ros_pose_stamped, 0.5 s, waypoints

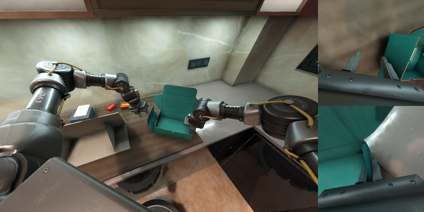R 625 -2 38, 50 6 -86, 13 -99 1, 9. L 550 309 80, 20 -27 -94, 13 -95 29, 56. Base. Head 22 42. Camera 124 33 617, 69 28 -67, 37 -93 0
right_pose: {position: {x: 0.6246, y: -0.0025, z: 0.0379}, orientation: {x: -0.963, y: -0.064, z: -0.261, w: 0.012}}
right_gripper: {position: 0.0090}
left_pose: {position: {x: 0.5503, y: 0.3087, z: 0.0799}, orientation: {x: 0.983, y: 0.077, z: 0.090, w: 0.143}}
left_gripper: {position: 0.0558}
base: {forward: 0.0000, left: 0.0000, turn_left: 0.000}
head: {pan: 0.384, tilt: 0.732}

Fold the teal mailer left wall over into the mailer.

right_pose: {position: {x: 0.6286, y: -0.0043, z: 0.0265}, orientation: {x: -0.957, y: -0.066, z: -0.283, w: 0.011}}
right_gripper: {position: 0.0000}
left_pose: {position: {x: 0.5620, y: 0.2471, z: 0.0917}, orientation: {x: 0.959, y: 0.100, z: 0.159, w: 0.214}}
left_gripper: {position: 0.0562}
